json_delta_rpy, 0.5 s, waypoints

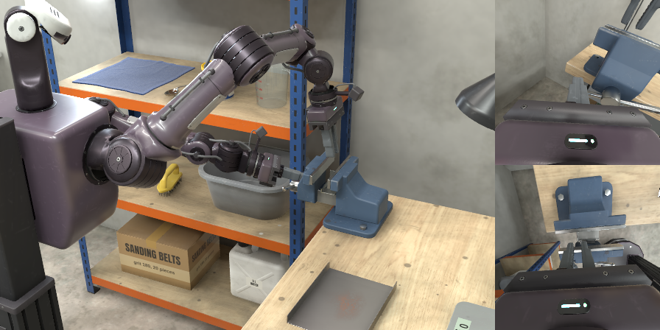R 507 -479 151, 0 -19 -98, -100 0 0, 14. L 541 -395 39, 35 -90 -27, -90 -40 17, 0. Camera -818 -977 830, 78 43 -45, 47 -88 -3

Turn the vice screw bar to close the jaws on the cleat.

{"right": {"position": {"x": 0.7, "y": -0.4, "z": -0.2}, "rotation": {"roll": 0.0, "pitch": 0.0, "yaw": -0.1}}, "left": {"position": {"x": -43.2, "y": 1.0, "z": -51.3}, "rotation": {"roll": 0.6, "pitch": -0.1, "yaw": 0.5}}}
